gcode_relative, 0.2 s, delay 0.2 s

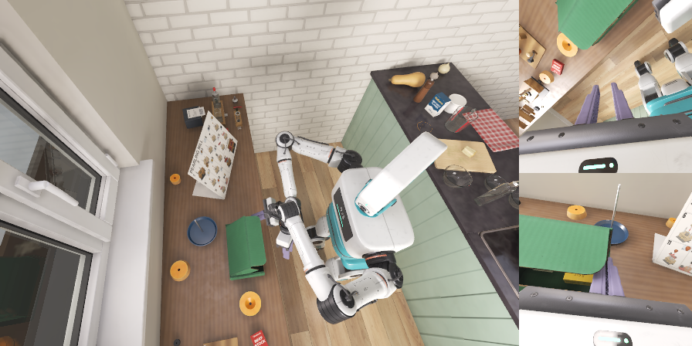R 533 -87 125, 82 5 -57, 5 -100 0, 2. L 374 111 273, -4 33 -94, -50 -82 -27, 26. Base. Camera 513 319 1306, -5 -50 -87, -100 9 0

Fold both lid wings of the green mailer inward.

T1 G91 G1 X0.0 Y0.0 Z0.0 A0.0 B0.0 C0.0 S0.0
T2 G91 G1 X33.7 Y-19.7 Z-3.3 A-1.3 B-1.6 C-12.9 S49.1
